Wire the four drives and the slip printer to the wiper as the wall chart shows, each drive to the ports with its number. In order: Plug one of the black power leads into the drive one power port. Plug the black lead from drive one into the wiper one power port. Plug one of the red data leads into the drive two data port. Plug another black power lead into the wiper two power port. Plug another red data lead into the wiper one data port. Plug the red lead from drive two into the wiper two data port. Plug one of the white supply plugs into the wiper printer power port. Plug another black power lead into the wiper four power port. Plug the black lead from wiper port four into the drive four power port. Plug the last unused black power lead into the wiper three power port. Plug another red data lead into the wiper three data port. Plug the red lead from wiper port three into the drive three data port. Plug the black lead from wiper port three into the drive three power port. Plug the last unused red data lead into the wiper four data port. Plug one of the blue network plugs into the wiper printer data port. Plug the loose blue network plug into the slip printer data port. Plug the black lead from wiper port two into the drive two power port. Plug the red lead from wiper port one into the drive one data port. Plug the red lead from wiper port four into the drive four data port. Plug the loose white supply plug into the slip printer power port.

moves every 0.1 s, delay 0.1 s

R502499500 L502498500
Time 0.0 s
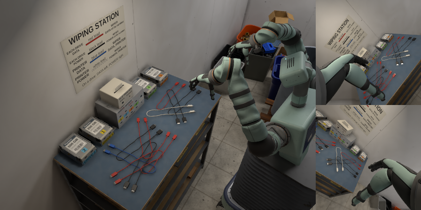C546 R596683501500600500427500568080t513490603i518589604m503590605e666669529 L544680441500600500573500432081t513510603i518411604m503411605e589686379

Lm500501500
Li498500500m500516499
Li497500500m500537488
Li496500500m501548468
Li497500500m502538463
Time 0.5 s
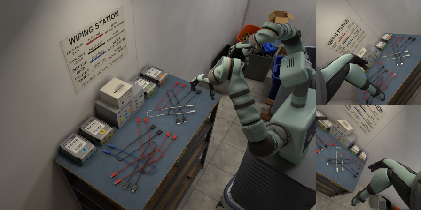C546 R596683501500600500427500568080t513490603i518589604m503590605e666669529 L545680441500600500573500432066t513510603i515411604m504454586e590686379

Li498500500m502518471
hold
Lm500502494
Lm500500496
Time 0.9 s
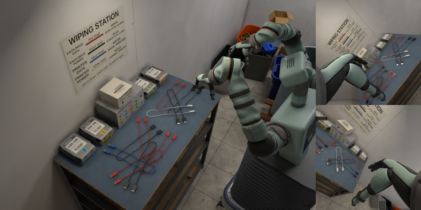C546 R596683501500600500427500568080t513490603i518589604m503590605e666669529 L545680441500600500573500432060t513511603i513411604m505464565e590686379

hold
R501499502498502501500
R501500504494504502500
R500501507491506503500
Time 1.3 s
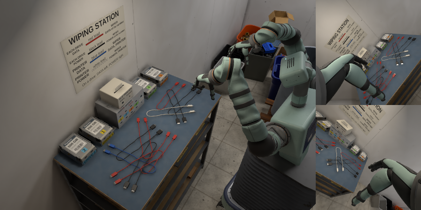C546 R596683502498600494430503571080t513490603i518589604m503590605e666670531 L544680440500600500573500432061t513511603i513411604m505463563e590686379

R499503510488510504500
R499504513484513505500
R499504516481516506500
R498504519478519506500e501515526
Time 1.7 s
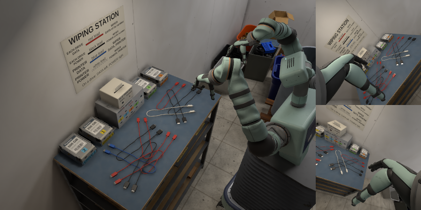C546 R594685506488596474443515581080t513490603i518589604m503590605e665675540 L544680441500600500573500432061t513511603i513411604m505463563e589686379

R499505523475522505500e503517528
R500506527473526505500e503521531
R501506532471530504500e505525533
R503507536468533503500e508529535
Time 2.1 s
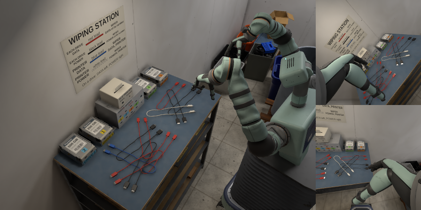C546 R592688520460573445480552583080t513490603i518589604m503590605e667684553 L544680441500600500573500432061t513511603i513411604m505463563e589686379

R506509540467536502500e511532535
R509510544466538501500e515533534
R512513548465541499500e520535533
R517515550464543497500e523534530
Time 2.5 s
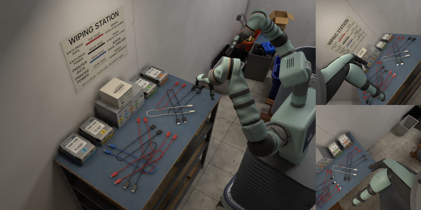C546 R594692537429546446515585551080t513490603i518589604m503590605e675698569 L544680441500600500573500432061t513511603i513411604m505463563e589686379

R521518550463545495500
R526520550463546493500
R531522548463546492500
R535523545463547491500e537530516
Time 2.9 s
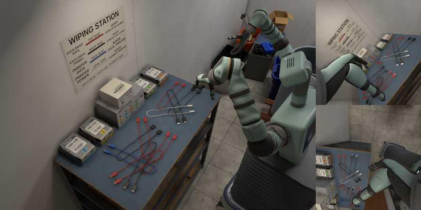C546 R605701560406531484534592479080t513490603i518589604m503590605e688715580 L545680441500600500573500432061t513511603i513411604m505463563e589686379

R538524540464546490500e540527512
R541524534465545489500e538524508
R542523528466544488500e537521504
R542520521468543488500e539514500
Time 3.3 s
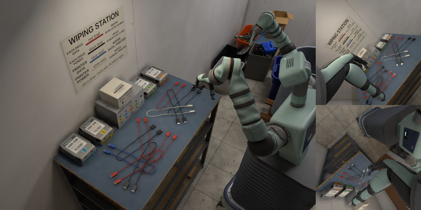C546 R623712578417548527507558419080t513490603i518589604m503590605e706726583 L545680441500600500573500432061t513511603i513411604m505463563e590686379

R541518514470541488500e539510497
R539516509471539489500
R535514504473537490500
R531512500475535490500e529502493
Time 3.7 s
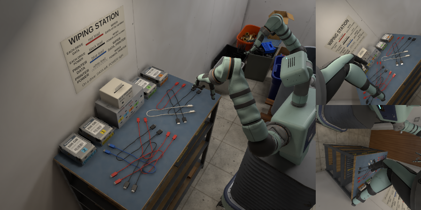C546 R641721583449575541460521411080t513490603i518589604m503590605e723730581 L545680441500600500573500432061t513511603i513411604m505463563e589686378

R527509497477532490500e526496492
R523506495479529491500e523496492
R520505493482527492500
R517504492485524493500
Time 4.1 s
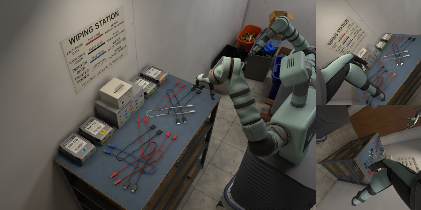C546 R652725580477592531424503435080t513490603i518589604m503590605e734729578 L545680441500600500573500432061t513511603i513411604m505463563e589686379

R513502492487520495500e513493493
R510501493489517495500
R508501494492514496500
R506501495494510497500
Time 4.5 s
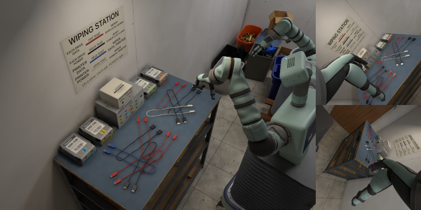C546 R657727577492598519409500459080t513490603i518589604m503590605e739726575 L545680441500600500573500432061t513511603i513411604m505463563e589686379

R504500496496506498500
R503499498498503499500e503497498 L501499499
hold
hold
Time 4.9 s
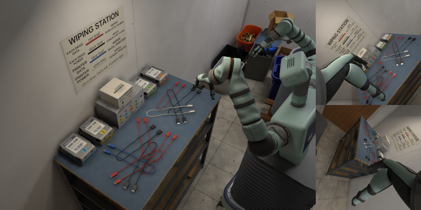C546 R658727576494598516407500463080t513490603i518589604m503590605e740726574 L545680441500600500573500432061t513511603i513411604m505463563e589686379

hold
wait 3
R501498498
hold
hold
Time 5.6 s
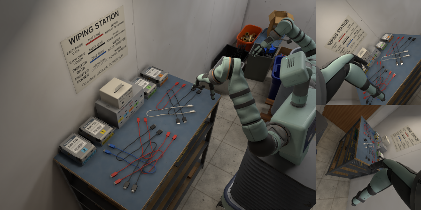C546 R658727576494598516407500463080t513490603i518589604m503590605e740725574 L545680441500600500573500432061t513511603i513411604m505463563e589686379

R502498499
B506502504
R501499499 B519506513
B534511523
B544515531
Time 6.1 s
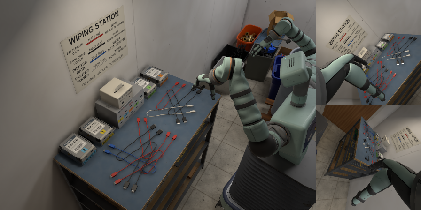C546 R652726577492598516408500460080t513490603i518589604m503590605e727725580 L542679439499600500575501434061t513511603i513411604m505463563e584686379

B549517535
B549517534
B543515530
B532511522
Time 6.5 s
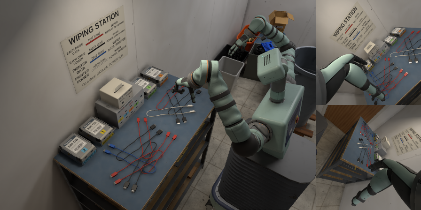C546 R614727583492599515413501451080t513490603i518589604m503590605e694725592 L519681435501600500581499442061t513511603i513411604m505463563e572686378

B517506512
hold
hold
hold
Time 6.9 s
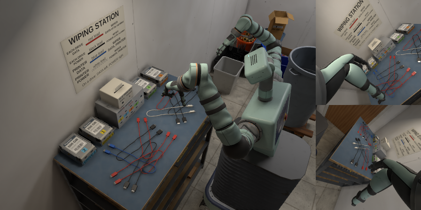C546 R605726583491598515414501448080t513490603i518589604m503590605e687725594 L515680431500600500583500444061t513511603i513411604m505463563e569686377

hold
hold
hold
hold
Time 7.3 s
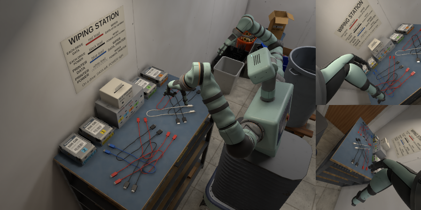C546 R605727583491599515414500448080t513490603i518589604m503590605e686725594 L514680432500600500583500444061t513511603i513411604m505463563e569686377

hold
hold
L500501500
L496512504t500494501i500506501
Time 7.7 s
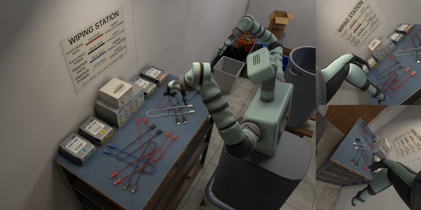C546 R606727583491598515414500448080t513490603i518589604m503590605e687725594 L516680431500600500583500444061t513511603i513411604m505463563e569686377

L493525509t500489501i500511501
L489537513t500488501i500511501
L487546516t500487500i500512500
L485552519t500488500i500513500
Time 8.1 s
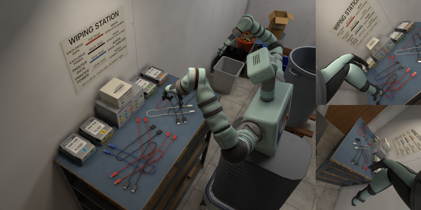C546 R606727583491598515414500448080t513490603i518589604m503590605e687725594 L510696437500600500583500444042t513498605i513424605m505463563e562695373

L484555520501500500500t500487500i500513500
L484555519504501498500t500493500i500506500
L484554519508502495500t501478496i501520496m500500498
L484554517515503489500t500499500i500503500m500500499e470557499
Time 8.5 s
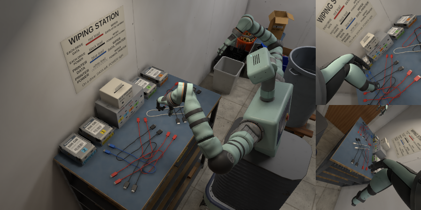C546 R606727583491598515414500448080t513490603i518589604m503590605e687725594 L504718446503600503582500443026t513487605i513435605m505463563e550710372

L483553515522504484500t500499500e472573500
L482551513525505482500m500500501
L483549514525505481500
L481549516524505481500
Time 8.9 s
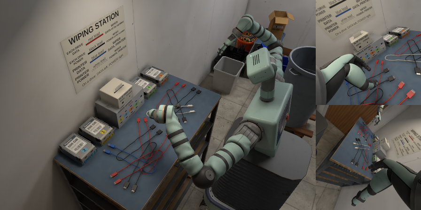C546 R605727583491598515414500448080t513490603i518589604m503590605e687725594 L496744455532587538578499437020t513484604i513438605m505463562e541742373

L478550517522504482500
L476548519515503488500e490551531
L476544519507501494500
L480533515503500498500
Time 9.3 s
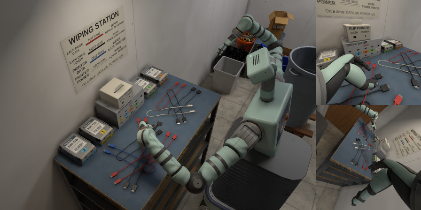C546 R605727583491598515414500448080t513490603i518589604m503590605e687725594 L487763463550568554574499433021t513484604i513438605m505463562e537763385

L485522510
L493510505
L498501501
hold
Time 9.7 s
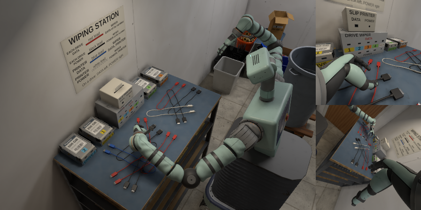C546 R606727583491598515414500448080t513490603i518589604m503590605e687725594 L481772467550567555574499433021t513484604i513438605m505463562e535767390

L501498499
L502499501
L507501507
L512503514
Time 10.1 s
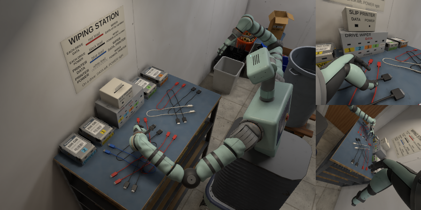C546 R605727583491598515414500448080t513490603i518589604m503590605e687725594 L482773468550567555574499433021t513484604i513438605m505463562e536767390

L515505519499501501500
L516508520
L514513517
L510516511
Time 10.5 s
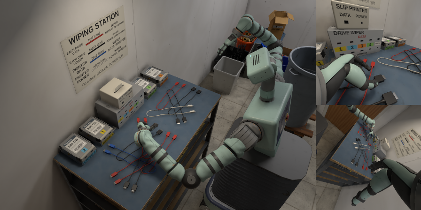C546 R606727583491598515414500448080t513490603i518589604m503590605e687725594 L488776476550568554574499432021t513484604i513438605m505463562e537771392

L506515506
L503511502
L502506500
hold
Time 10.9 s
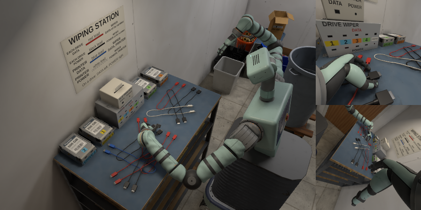C546 R605727583491598515414500448080t513490603i518589604m503590605e687725594 L490782478550568554574499432020t513484604i513438605m505463562e538774392

Li499500500
Li499500500
Lt499498500i499502500
L501501499500500500500t499492500i499508500
Lt500497500i500504500
Lt500489498i501512498m500500498
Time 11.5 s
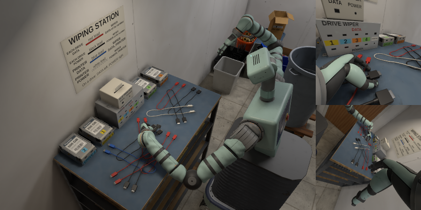C546 R606727583491598515414500448080t513490603i518589604m503590605e687725594 L490782478550568554574500432017t513480604i513438606m505463562e538774392

L501501499t501482495i502521494m500500497
Lt501479493i502524492
Lt501482494m500500497
Li503519493m500500497
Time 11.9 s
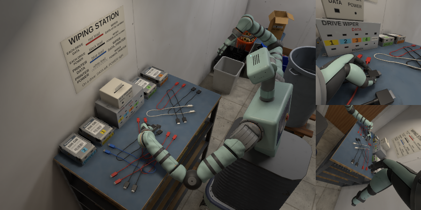C546 R606727583491598515414500448080t513490603i518589604m503590605e687725594 L490782479550568554574500432007t514474603i513445604m505463560e538774392

hold
Lm500500497
hold
L501497499
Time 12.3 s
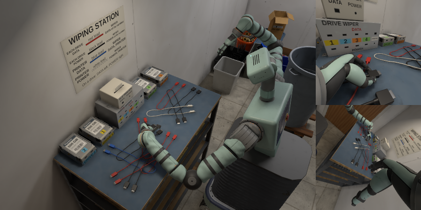C546 R606727583491598515414500448080t513490603i518589604m503590605e687725594 L490782478550568554574500432007t514474603i514445605m505463556e538774392

L501485499m500500498
L499471498t501486496i502516495m500500498e492487501
L492461492500498500500t500492498i501509498m500500498e490481500
L483459485500493500500t500494499i501507499m500499498e491477497
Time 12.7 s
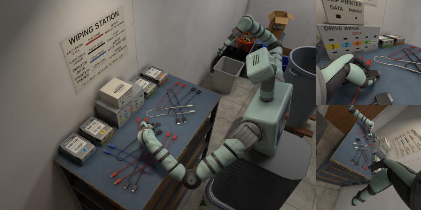C546 R605727583491598515414500448080t513490603i518589604m503590605e687725594 L489774478550568554574499433008t514474604i514445605m506463554e536769392

L480469481501484500500i500507498
L481483481501475501500t500493498
L483493482500471501500t501491497i501509497
L485496484500470501500t501488496i502511496e511495481
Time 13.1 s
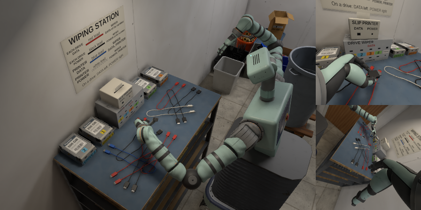C546 R606727583491598515414500448080t513490603i518589604m503590605e687725594 L480764471532568566590500457009t513475604i513445605m505462552e538763384

L486497486501470501500t501486496i502513496e509497485
L488499487501470501500t501484495i502515495e506497490
L488499487500470501500t501482494i502517494e503498496
L488499488500470500500t501482493i502518493e499501503
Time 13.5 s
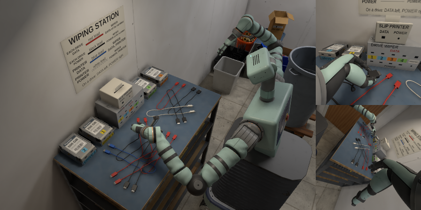C546 R606727583491598515414500448080t513490603i518589604m503590605e687725594 L472763465499567574600501501008t514475604i513445605m505462552e541761378

L488500488500470500500t501481493i503519493
L487499489500469501500
L486499489500469501500
L485500489500470501500
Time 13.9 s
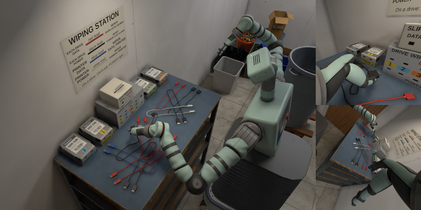C546 R606727583491598515414500448080t513490603i518589604m503590605e687725594 L465763459465567566589501545008t513474604i514446605m505462552e538763383

L482502490500470501500
L478504491499471501500
L469510495499478500500
L463517500499487500500
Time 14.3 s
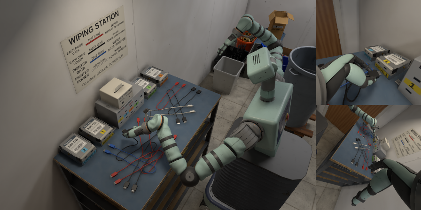C546 R606727583491598515414500448080t513490603i518589604m503590605e687725594 L454765454440566546562502578008t513474604i514446605m505462552e532767397

L469519506499494500500
L479517509
L490509506
L498502502500500500500
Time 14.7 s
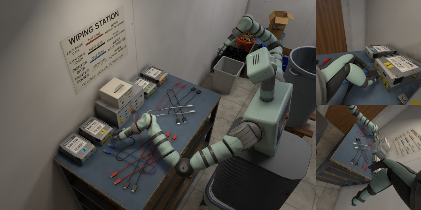C546 R605727583491598515414500448080t513490603i518589604m503590605e687725594 L441773457437566540555502583008t513474604i514446605m505462552e529767405

Lt502484495i501516495
Lt501490497i500510497
Lt501493498i500508498
hold
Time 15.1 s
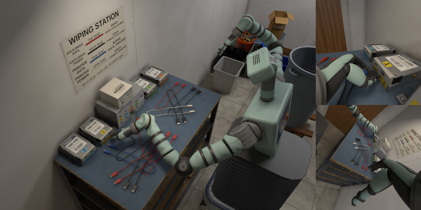C546 R606727583491598515414500448080t513490603i518589604m503590605e687725594 L441773457437566540555502583008t513475604i513445605m505462552e529767406

Lt501492498
L501498499
hold
hold
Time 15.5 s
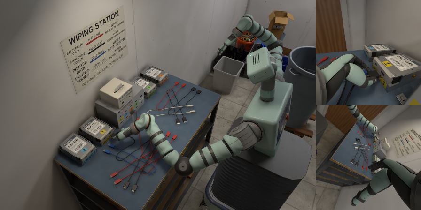C546 R606727583491598515414500448080t513490603i518589604m503590605e687725594 L441773457437566540555502583009t514475604i513445605m505462552e529767406

hold
hold
hold
hold
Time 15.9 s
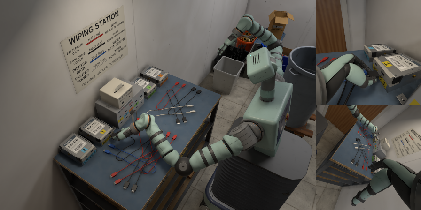C546 R606727583491598515414500448080t513490603i518589604m503590605e687725594 L441773457437566540555502583009t514475604i513445605m505462552e529767406

hold
hold
L499498499501507503500t499491497e501495488
L497498499501513504500
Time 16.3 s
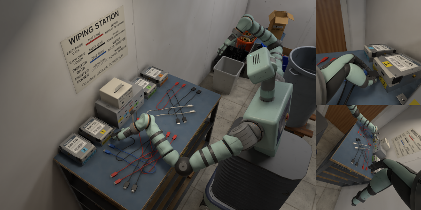C546 R605727583491598515414500448080t513490603i518589604m503590605e687725594 L441773457438564545561503579009t514475604i513445605m505462552e530766403

L497498499501511503500t499489497i502510498
L497498500t500487496i502512496
L497498500t500492498i502508498
L499498500500499500500
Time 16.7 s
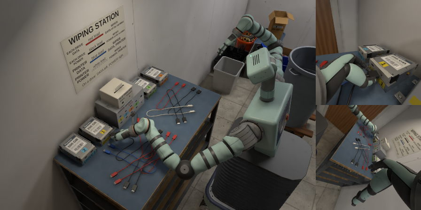C546 R606727583491598515414500448080t513490603i518589604m503590605e687725594 L439773458440563549566504575008t512475604i513445605m505462552e530765400

L500499500500496500500
L500499500500494500500i501508498
L500499500500492500500t502491498i501509498
L500499501500491500500t502488497i501511497
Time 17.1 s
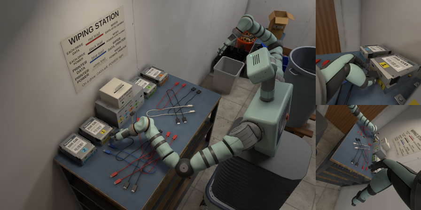C546 R606727583491598515414500448080t513490603i518589604m503590605e687725594 L439773458436563544560504580009t511475604i514445605m505462552e529766404

L501499503500492501500t503486496i501513496
L501499504500493501500t504484495i502515495
Lt504482494i502517494
Lt505480493i503519493
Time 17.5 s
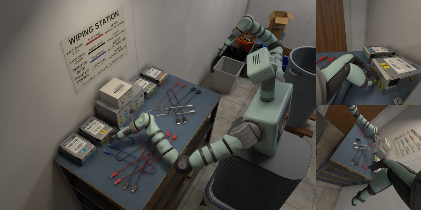C546 R606727583491598515414500448080t513490603i518589604m503590605e687725594 L439772459432563538552504585008t511474604i513446605m505462552e529768409

hold
hold
Le497491500
L499499501e494481494
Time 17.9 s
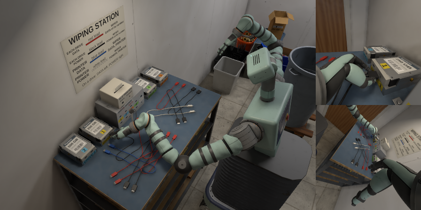C546 R606727583491598515414500448080t513490603i518589604m503590605e687725594 L440772459432563538552504585008t512474604i513446605m506462552e529768409

Le492471490
Le492471492
L499500499500500499500e493473494
Le495480497
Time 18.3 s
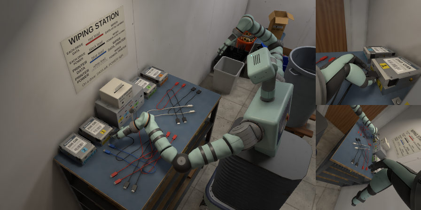C546 R606727583491598515414500448080t513490603i518589604m503590605e687725594 L440772459432563538551505586008t512474604i513446605m506462552e526755404

hold
hold
L499502500506496502500e501510506
L498504501511492504500e503525512
